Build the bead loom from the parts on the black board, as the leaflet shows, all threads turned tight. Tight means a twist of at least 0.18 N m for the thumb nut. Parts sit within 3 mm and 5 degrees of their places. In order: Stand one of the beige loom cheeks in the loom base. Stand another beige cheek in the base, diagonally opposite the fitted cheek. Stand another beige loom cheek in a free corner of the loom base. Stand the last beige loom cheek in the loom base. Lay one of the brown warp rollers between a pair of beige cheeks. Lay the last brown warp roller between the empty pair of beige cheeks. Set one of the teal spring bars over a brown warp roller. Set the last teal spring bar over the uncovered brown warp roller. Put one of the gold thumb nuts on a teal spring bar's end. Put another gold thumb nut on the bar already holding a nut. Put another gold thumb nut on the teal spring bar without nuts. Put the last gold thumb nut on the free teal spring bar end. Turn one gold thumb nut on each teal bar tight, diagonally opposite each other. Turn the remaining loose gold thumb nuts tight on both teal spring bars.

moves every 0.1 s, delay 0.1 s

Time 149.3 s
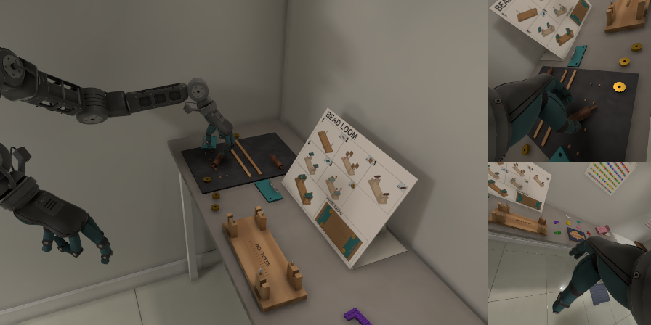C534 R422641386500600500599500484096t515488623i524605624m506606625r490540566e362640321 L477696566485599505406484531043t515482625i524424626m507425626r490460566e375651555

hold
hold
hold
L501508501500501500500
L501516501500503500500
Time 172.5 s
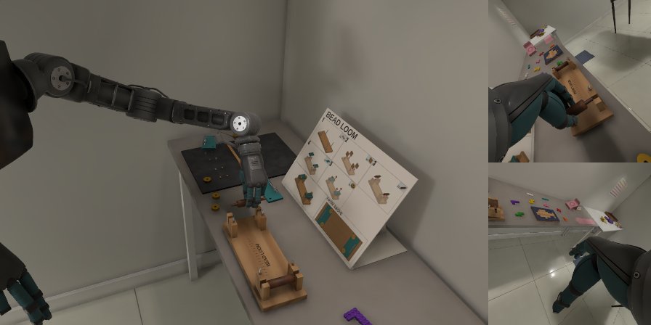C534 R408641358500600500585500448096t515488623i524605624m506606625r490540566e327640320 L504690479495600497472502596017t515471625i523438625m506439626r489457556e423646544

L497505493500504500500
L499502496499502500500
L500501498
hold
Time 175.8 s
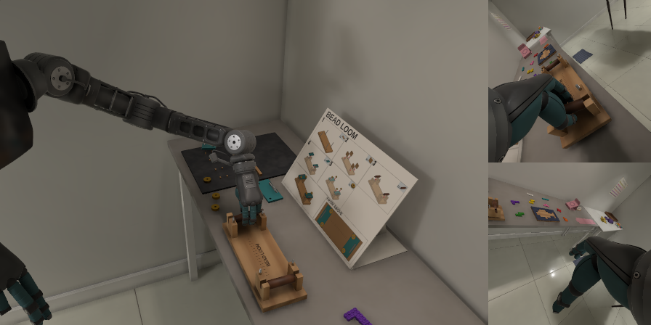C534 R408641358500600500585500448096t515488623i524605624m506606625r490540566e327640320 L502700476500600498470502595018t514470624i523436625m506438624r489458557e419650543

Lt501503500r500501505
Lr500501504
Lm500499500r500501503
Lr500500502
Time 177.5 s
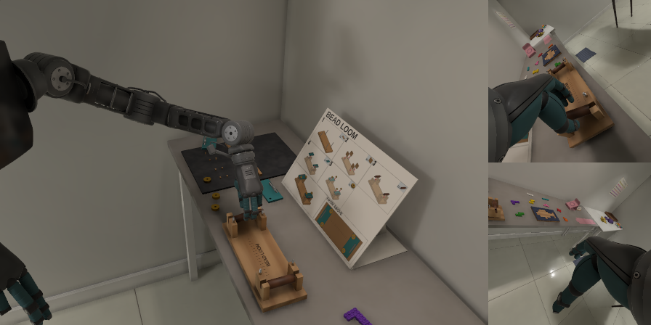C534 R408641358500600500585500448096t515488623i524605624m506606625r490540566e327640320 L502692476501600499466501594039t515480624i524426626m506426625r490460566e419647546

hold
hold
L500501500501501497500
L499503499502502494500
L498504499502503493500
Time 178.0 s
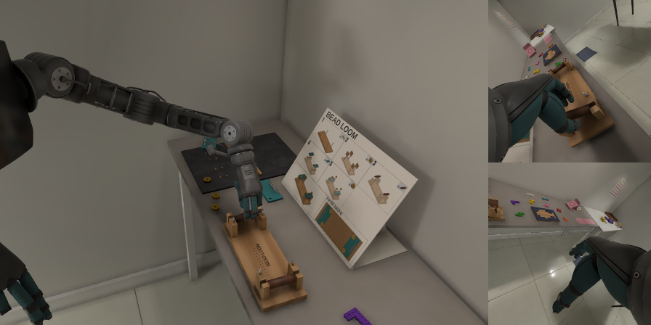C534 R408641358500600500585500448096t515488623i524605624m506606625r490540566e327640320 L502693476505600501466501594039t515480624i524426626m506426625r490460566e418647547

L498504499502503493500
L499504499502503493500
L499504499502503493500
L498505499502503493500
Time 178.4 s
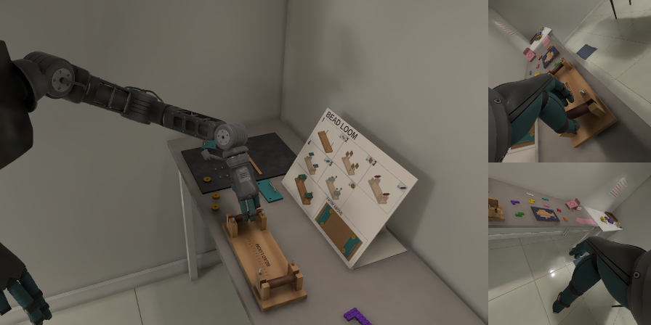C534 R408641358500600500585500448096t515488623i524605624m506606625r490540566e327640320 L502695476515599503471501596039t515480624i524426626m506426625r490460566e416648548

L498505499502503493500
L498505499501502493500
L499503499501502494500
L499502500501501496500
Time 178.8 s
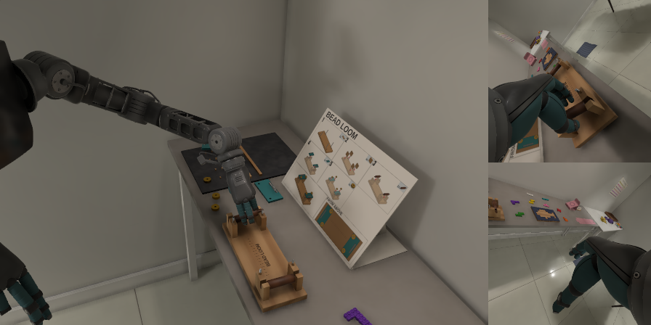C534 R408641358500600500585500448096t515488623i524605624m506606625r490540566e327640320 L502696476524597505474502596039t515480624i524426626m506426625r490460566e414648549

hold
hold
hold
Lt500495500i500506500m500505500
hold
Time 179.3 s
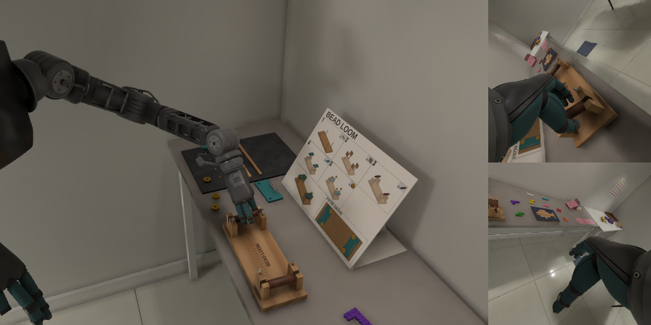C534 R408641358500600500585500448096t515488623i524605624m506606625r490540566e327640320 L502696476527596505474502597039t515480624i524426626m506426625r490460566e413648550

Li500506500m500505500
Lt500496500i500506500m500505500
Lt500497500i500506500m500505500
Lt500496500i500506500m500505500
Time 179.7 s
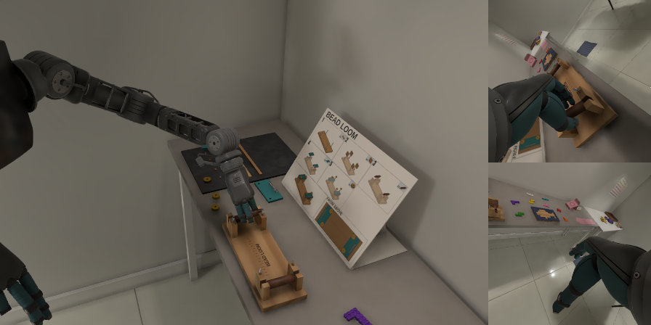C534 R408641358500600500585500448096t515488623i524605624m506606625r490540566e327640320 L502696476527596505474502597025t515474624i524435626m506434625r490460566e413648550

Lt500496500i500506500m500505500
Lt500496500i500506500m500505500
Lt500501500i500501499m500505500
Lt500498500i499503499m500501500
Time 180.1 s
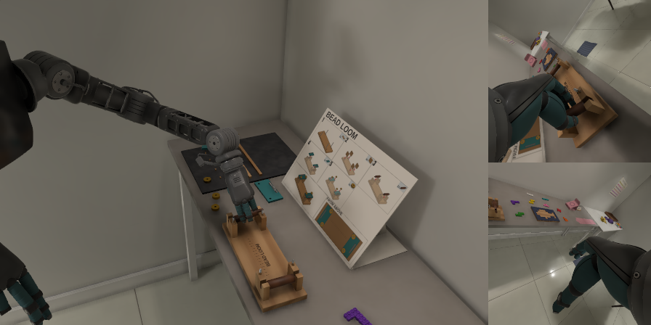C534 R408641358500600500585500448096t515488623i524605624m506606625r490540566e327640320 L502696476527596505474502597019t515473625i524439626m506439626r490460566e413648550

Lt500492498i499505498m500502498r500500499
Lt501487497i499506499m500503498r500500497
hold
Li499507498m500504498r500500497
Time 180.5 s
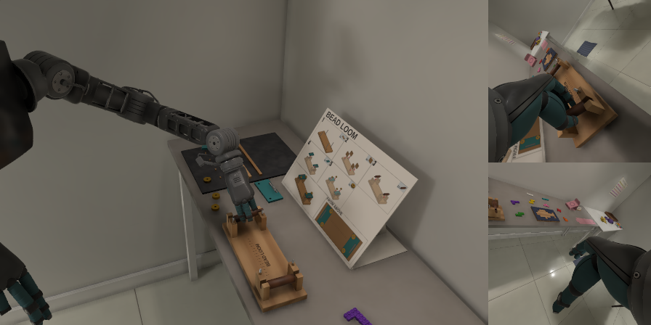C534 R408641358500600500585500448096t515488623i524605624m506606625r490540566e327640320 L502696476527596505474502597017t515472624i524439626m506439625r490460564e413648550

Lr500500497
hold
Lr500500497
L500497500
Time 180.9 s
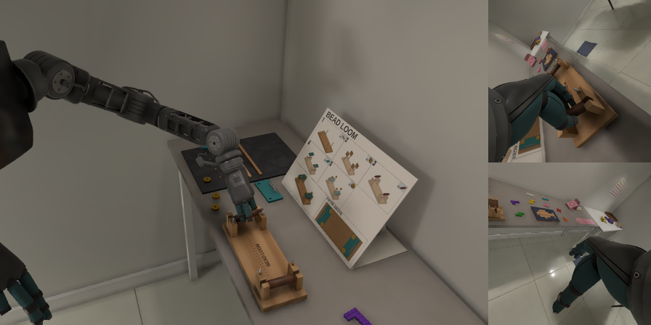C534 R408641358500600500585500448096t515488623i524605624m506606625r490540566e327640320 L502696476527596505474502597017t515472624i524440626m507439625r490459561e413648550

L500493500r500499497
L500489500
L500488500
L500491500r500499498
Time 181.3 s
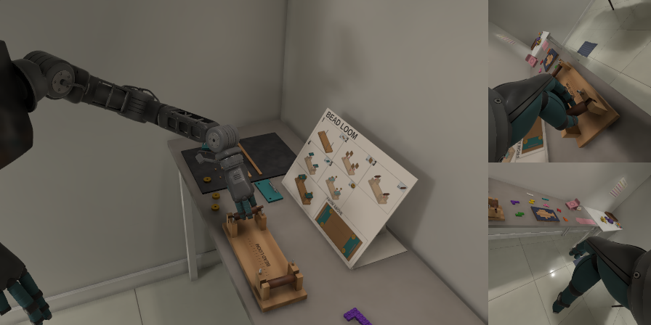C534 R408641358500600500585500448096t515488623i524605624m506606625r490540566e327640320 L502693476527596505474502597017t515472624i524440626m507439625r490459558e414647551

hold
hold
hold
L501497502499499505500
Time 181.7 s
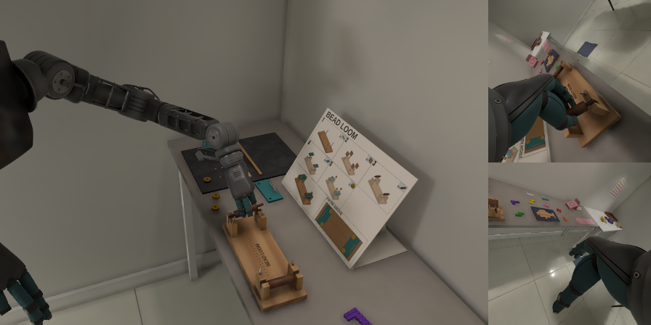C534 R408641358500600500585500448096t515488623i524605624m506606625r490540566e327640320 L502692476527596505474502597017t515472624i524440626m507439625r490458556e414647551

L502495503498497510500
L503493504497495512500
L502494503497495512500
L501495503497496511500
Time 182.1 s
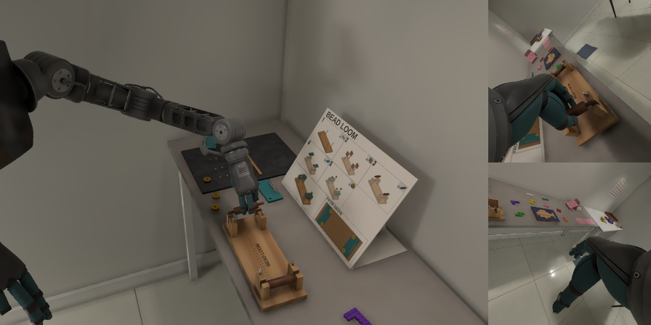C534 R408641358500600500585500448096t515488623i524605624m506606625r490540566e327640320 L502689477511599502469501595017t515472624i524440626m507439625r490458556e417646549

L501496503497496509500
L501497502498497506500
L501498501499498503500
hold
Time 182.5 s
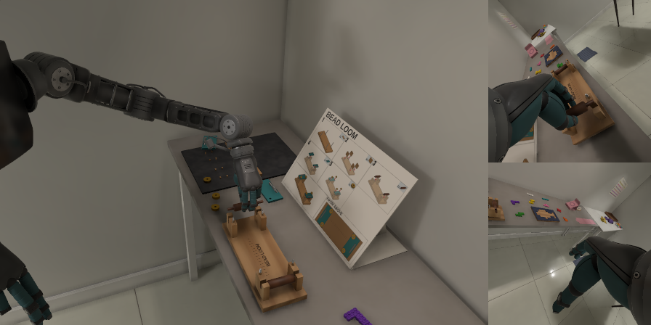C534 R408641358500600500585500448096t515488623i524605624m506606625r490540566e327640320 L502688478502600500465501594017t515472624i524440626m507439625r490458556e419645548

L500500500500500501500
hold
hold
L500504499499499501500
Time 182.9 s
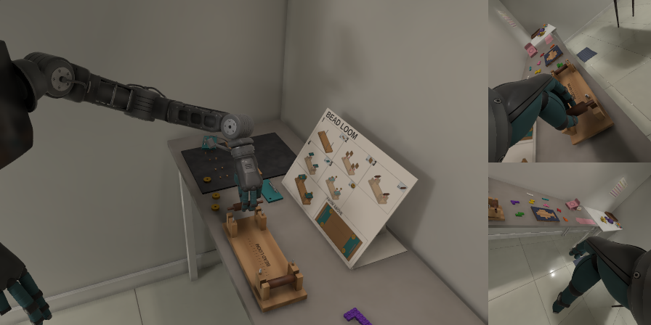C534 R408641358500600500585500448096t515488623i524605624m506606625r490540566e327640320 L502688478501600500465501594017t515472624i524440626m507439625r490458556e419645548

L500509497499498502500
L500510497499498502500
L500507498
L500506500t502489497m499504499r500499500
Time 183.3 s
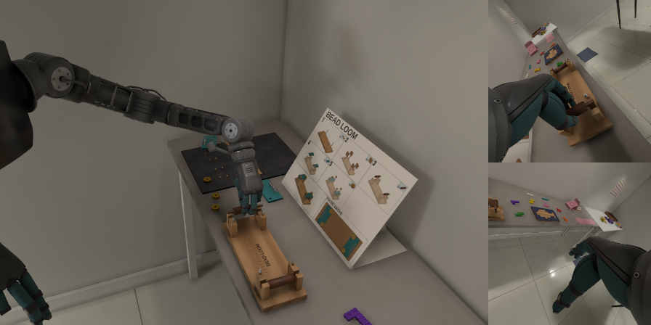C534 R408641358500600500585500448096t515488623i524605624m506606625r490540566e327640320 L502691477499600498463501593017t515472624i524440626m507439625r490458556e419647547

L500505501
L500504500
L500504500
L500506500
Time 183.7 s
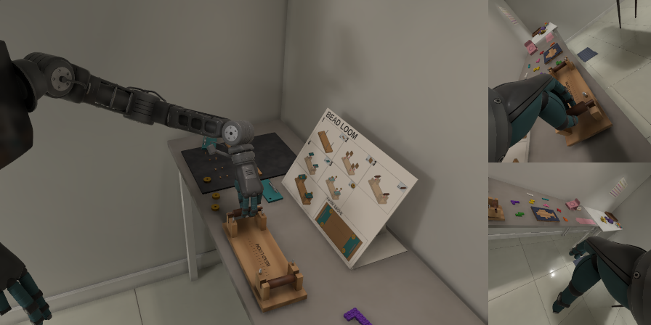C534 R408641358500600500585500448096t515488623i524605624m506606625r490540566e327640320 L502693477499600498463501593017t515472624i524440626m506439625r490457556e419648546

L500509500
L500511500
L500511500
L500510500
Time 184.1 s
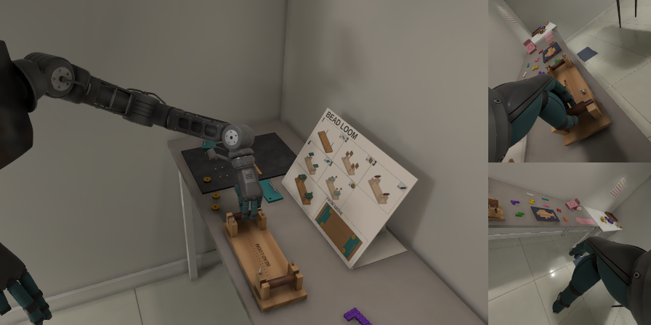C534 R408641358500600500585500448096t515488623i524605624m506606625r490540566e327640320 L502698477499600498463501593017t515472624i524440626m506439625r490457556e419649545

L499509500
L500506500
L500503500
hold
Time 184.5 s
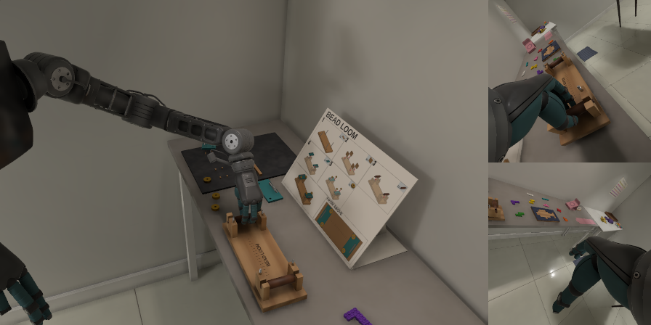C534 R408641358500600500585500448096t515488623i524605624m506606625r490540566e327640320 L502700477499600498463501593017t515472624i524440626m506439625r490457556e418650545

hold
Lt501494499i499503499m500502500
Lt500499500i500500501m500500501
Lt500502500i500498500m500498500
Lt500504500i500496500m500496500
Lt500510500i501486499m500488499r500501502
Lt500521500i500477499m500479500r500502506
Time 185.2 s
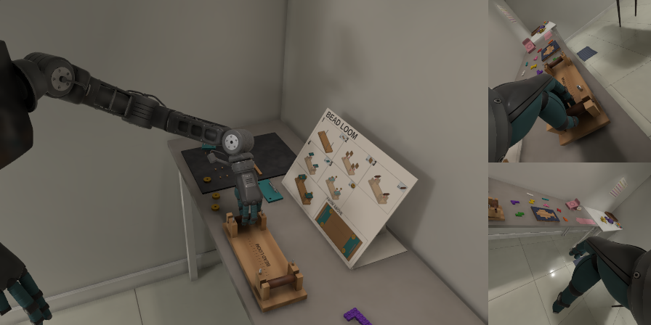C534 R408642358500600500585500448096t515488623i524605624m506606625r490540566e327640320 L502700477499600498463501593022t515474624i524438626m506437626r490457556e418650545

Lt500516500i499479499m500480500r500503507
Lr500502506
Li499496500r500501504
Lr500500503
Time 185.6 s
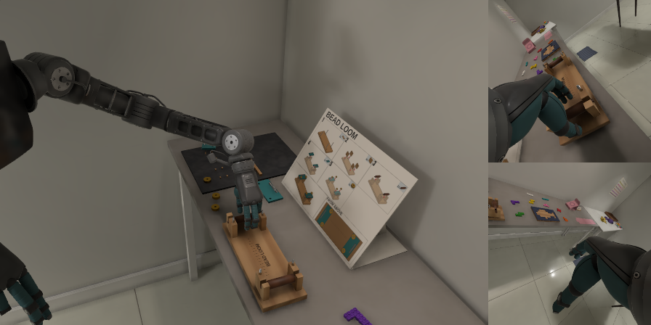C534 R408641358500600500585500448096t515488623i524605624m506606625r490540566e327640320 L502700477499600498463501593062t515492625i524415625m506415626r490460563e418650545

hold
hold
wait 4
L500493500
L500481501500499500500
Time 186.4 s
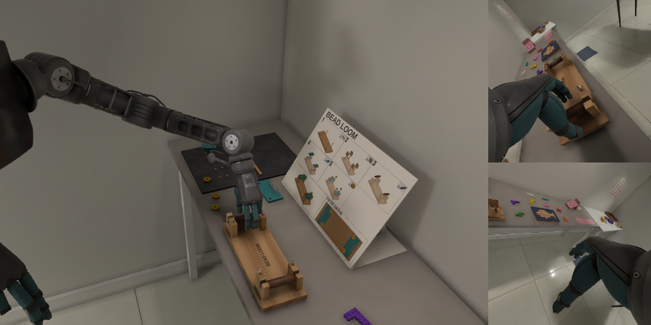C534 R408641358500600500585500448096t515488623i524605624m506606625r490540566e327640320 L502700477499600498463501593063t515493624i523414625m506414626r490460566e418650545

L496474506500493500500
L490477514500483500500
L484485519500475500500
L482494521501471500500
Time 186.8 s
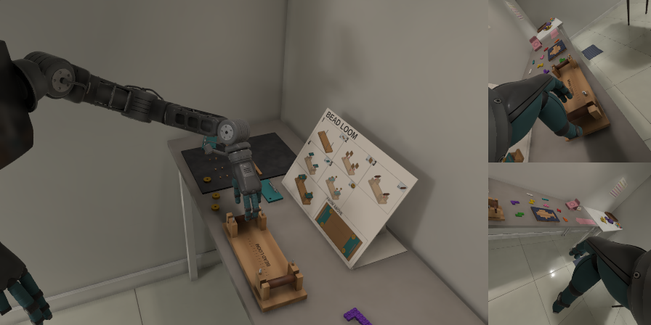C534 R408641358500600500585500448096t515488623i524605624m506606625r490540566e327640320 L500691479499600498452501588063t515493624i523414625m506414626r490460566e415646550

L483498522501470500500e464507514
L485500523500469500500
L490500525500469500500
L499500527501470500500
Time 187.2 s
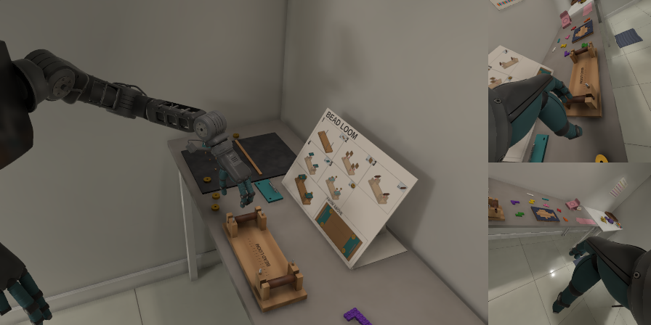C534 R408641358500600500585500448096t515488623i524605624m506606625r490540566e327640320 L492690490500600498417501555063t515493624i523414625m506414626r490460566e398650556

L512500530501470500500
L523500533501470500500
L532500536501471500500
L537500537501472500500
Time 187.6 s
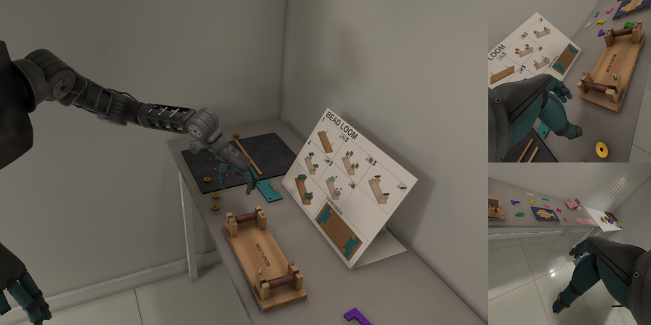C534 R408641358500600500585500448096t515488623i524605624m506606625r490540566e327640320 L496690501500600499402500521063t515493624i523414625m506414626r490460566e395653554

L540500537501473500500
L540500536501473500500
L538505534501475500500
L533515529501479500500
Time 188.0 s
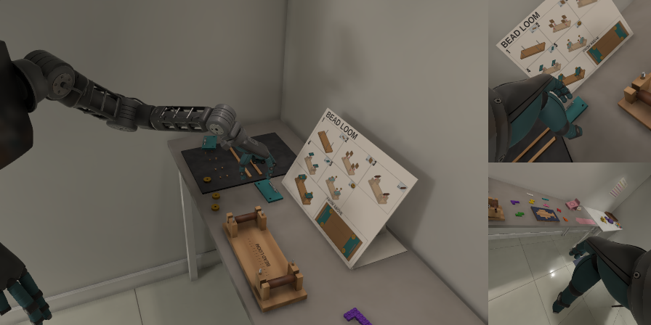C534 R408641358500600500585500448096t515488623i524605624m506606625r490540566e327640320 L514690519500600499403500476063t515493624i523414625m506414626r490460566e408655546

L523521521501485500500
L510521510
L502517502501498500500
L500511500
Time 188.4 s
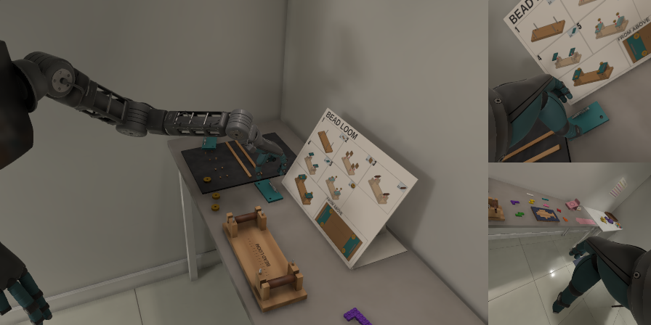C534 R408641358500600500585500448096t515488623i524605624m506606625r490540566e327640320 L522697526500600500409499459063t515492624i523414625m506414626r490460566e412656542

L501505499
L500502500
hold
L499501500
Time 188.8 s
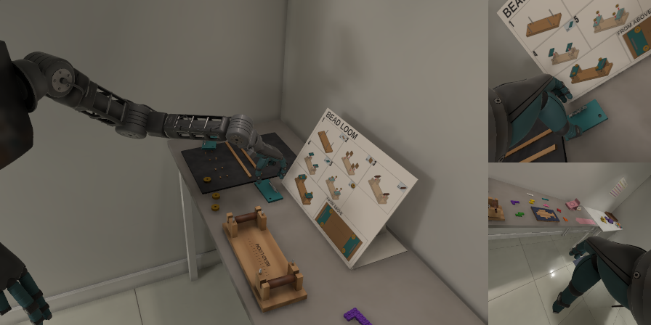C534 R408641358500600500585500448096t515488623i524605624m506606625r490540566e327640320 L522700526500600500409500459063t515492624i523414625m506414626r490460566e412657541

hold
hold
hold
L499508499500501500500
L498517499500502500500
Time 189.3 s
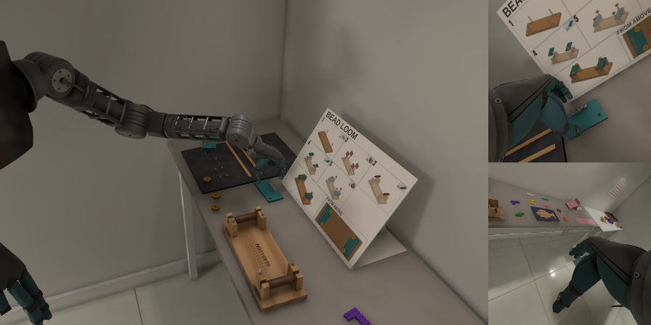C534 R408641358500600500585500448096t515488623i524605624m506606625r490540566e327640320 L522700526500600500409500459063t515492624i523414625m506414626r490460566e412657542

L498521499
L499519499
L500516500e499502499
L500514500e499501500
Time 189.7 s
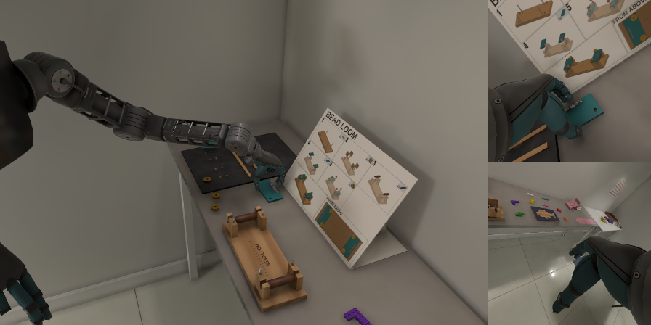C534 R408641358500600500585500448096t515488623i524605624m506606625r490540566e327640320 L521708526499600500408500460063t515492624i523414625m506414626r490460566e411659540

L500508501
L500503500
hold
Lm501500500
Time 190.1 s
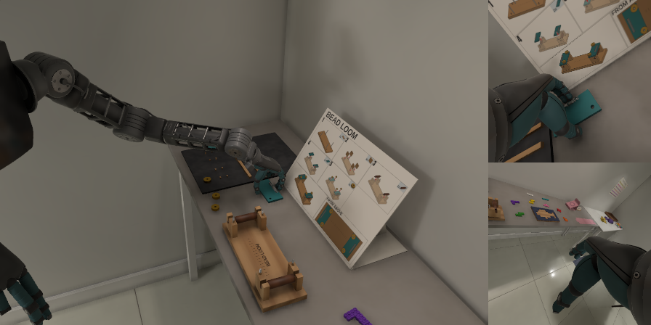C534 R408641358500600500585500448096t515488623i524605624m506606625r490540566e328640320 L521711526500600500408500460063t515492624i523414625m506414625r490460566e411659540

Lt500495500i500505500m501505500
hold
Li500505500m500505500
Lt500496500i500505500m500505500
Lt500496500i500505500m500505500
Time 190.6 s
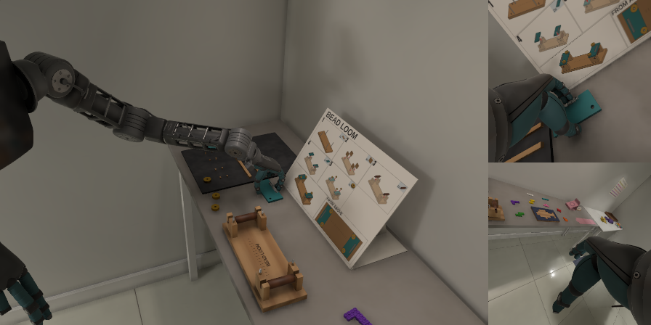C534 R408641358500600500585500448096t515488623i524605624m506606625r490540566e328640320 L522711526500600500408500461054t515488625i523419625m507419625r490460566e411659540

Li500505500m500505500
Lt500498500i500501500m500501500
Lt500493499i500502499m500502499r500500499
Lt500489499i500503500m499504499r500500497
Li500504500
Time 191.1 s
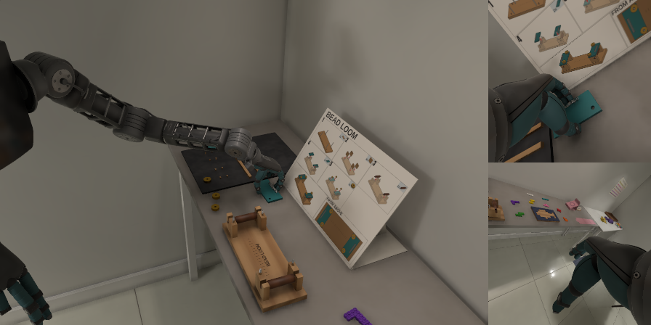C534 R408641358500600500585500448096t515488623i524605624m506606625r490540566e328640320 L521711526500600500408500461050t515486624i524421625m507421625r490460565e411659540

Lt501489499i500506500m500506499r500500497
Lr500500497
Lm500506499
Lr500500497
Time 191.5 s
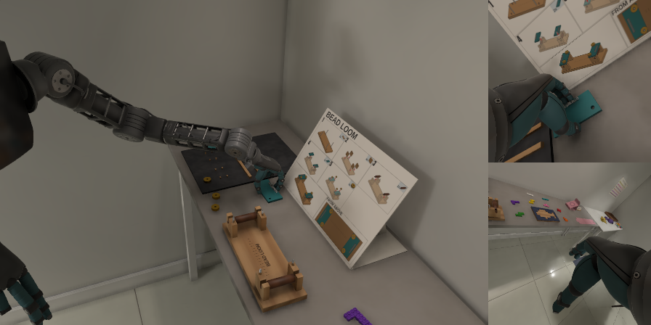C534 R408641358500600500585500448096t515488623i524605624m506606625r490540566e328640320 L521711526500600500408500460050t515486624i524421626m507422625r490460561e411659540

hold
L500498499r500499497
L500487499
L500472500
L501458500500501500500t500491499i499506499m500506499r500499498
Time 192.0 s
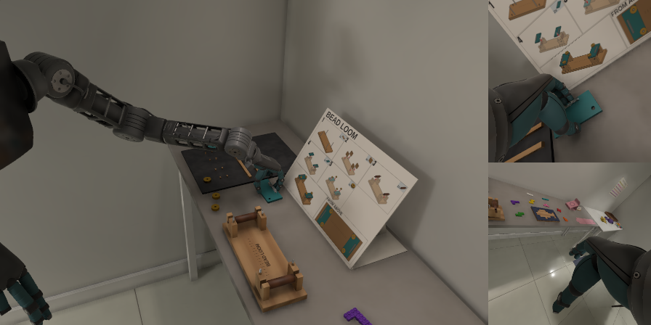C534 R408641358500600500585500448096t515488623i524605624m506606625r490540566e328640320 L521709525500600500408500461043t516482624i524424625m506424625r490459558e411659540

L501450496500502500500t500494499i500505499m500505499
L500452485500506500500t499500501i500504500m500503501r500501509
L500472485500507500500t499500501i501503501m500503501
L500491492t499500501i500502501m500503501
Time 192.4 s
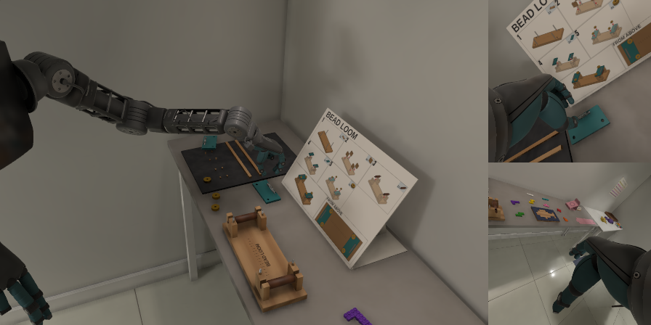C534 R408641358500600500585500448096t515488623i524605624m506606625r490540566e328640320 L522690523500600500407500464027t516473623i523431625m506431624r490459558e413655544

Lt499497500i500504500m500504500
Lt500496500i500505500m500505500
Lt500496500i500505500m500504500
L500500500t500497500i500505500m500504500
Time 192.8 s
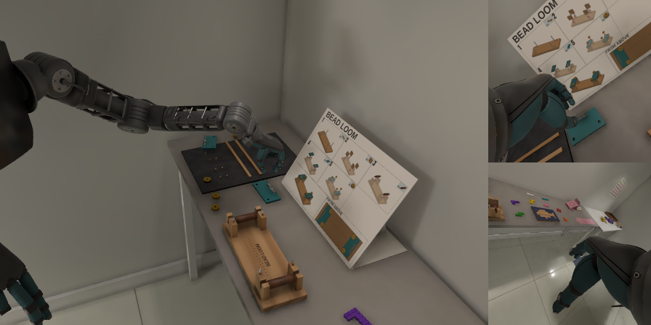C534 R408641358500600500585500448096t515488623i524605624m506606625r490540566e328640320 L522688521500600500405500468022t515472624i524435625m506435625r490460566e413654544

Lt500497500i500505500m500505500
Lt500497500i500505500
Lt500496500i500505500m500505500
Lt500496500i500506500m500505500
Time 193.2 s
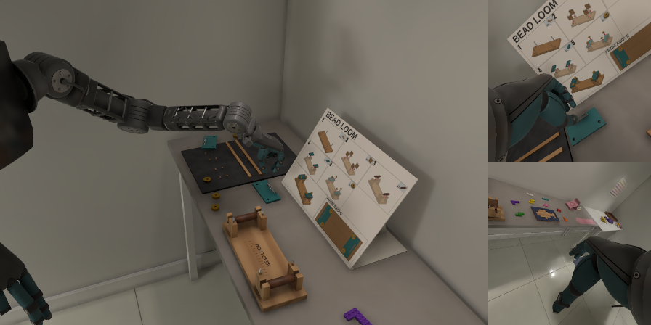C534 R408641358500600500585500448096t515488623i524605624m506606625r490540566e328640320 L522688521500600500405500468012t515468624i524441626m506441625r490460566e413654544

Lt500496500i500506500m500505500
Lt500496500i500506500m500505500
Lt500496500m500505500
L500501501t500508500i500490500m500489500
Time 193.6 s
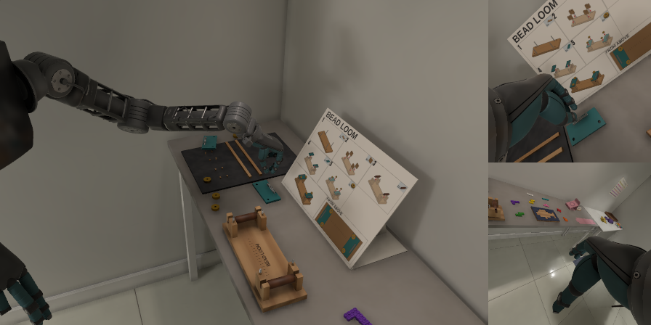C534 R408641358500600500585500448096t515488623i524605624m506606625r490540566e328640320 L522688521500600500405500468001t515463624i524448626m506447625r490460566e413654544

L499505502500499500500t500521500i501475501m500476500
L499508502t500529500i502468500m500470500
L498510502500498500500i499477499m500477500
L498510503i499487499
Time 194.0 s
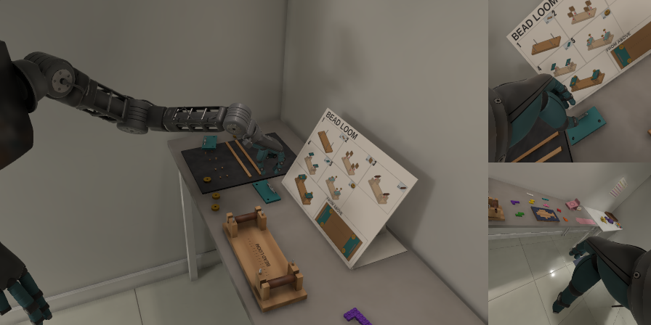C534 R408641358500600500585500448096t515488623i524605624m506606625r490540566e328640320 L521690522500600500406500467047t515484625i525422627m506422626r490460566e412655544

L498510504500498500500
L499510503i500498500
L499510503500499500500
L498510503500499500500
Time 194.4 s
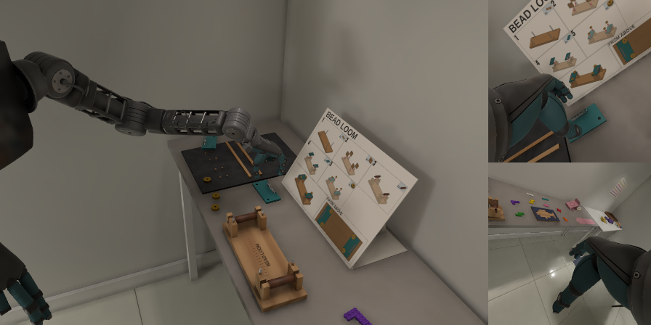C534 R408641358500600500585500448096t515488623i524605624m506606625r490540566e328640320 L521694523500600500407500464062t515492624i524415626m506414625r490460566e411656543

L498510503500498500500
L499509503500498500500
L499508502
L499506502500499500500
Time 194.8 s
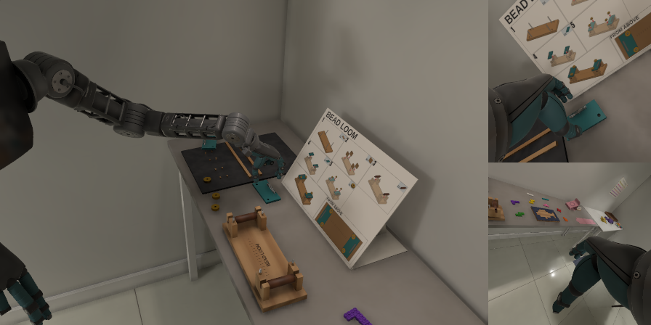C534 R408641358500600500585500448096t515488623i524605624m506606625r490540566e328640320 L520699524500600500407500462062t515492624i524415626m506414625r490460566e410657543

L499504501
L500503500
hold
hold
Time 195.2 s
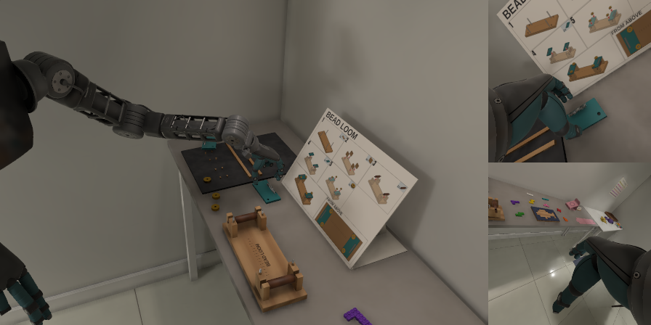C534 R408641358500600500585500448096t515488623i524605624m506606625r490540566e328640320 L520700525500600500408500461062t515492624i524415626m506414625r490460566e410658543

hold
L500509500
L500517500
L499521500
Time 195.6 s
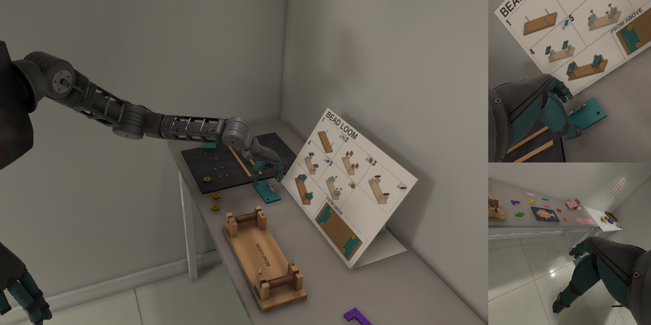C534 R408641358500600500585500448096t515488623i524605624m506606625r490540566e328640320 L520703525500600500408500461062t515492624i524415626m506414625r490460566e410658542

L499519500
L500517501
L500514500
L500509500
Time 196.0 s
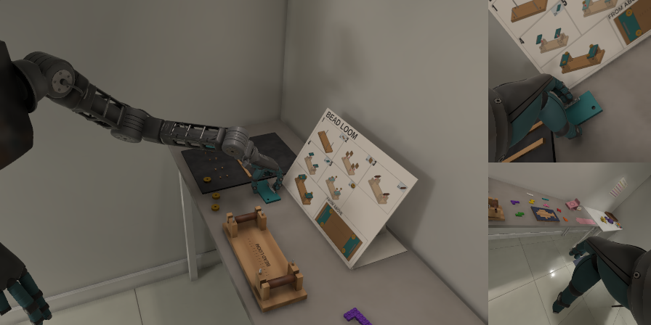C534 R408641358500600500585500448096t515488623i524605624m506606625r490540566e328640320 L520710525500600500408500461062t515492624i524415626m506414625r490460566e409660540

hold
hold
Li500498500
Lt500494500i500504500m500505500
hold
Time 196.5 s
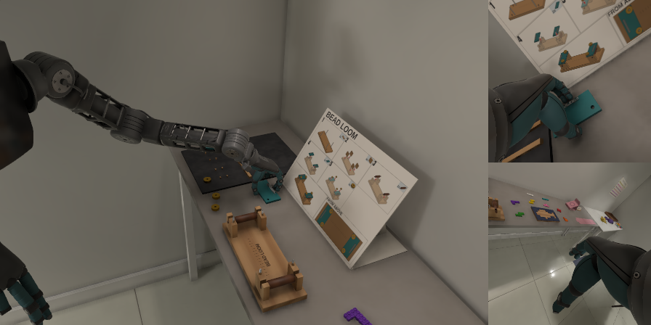C534 R408641358500600500585500448096t515488623i524605624m506606625r490540566e328640320 L520711525501600500408501461062t515492624i524416626m506415625r490460566e408660540

Lm500505500
Lt500495500i500505500m500505500
Lm500505500
Lt500501500m501500500
Li500505500m500499500
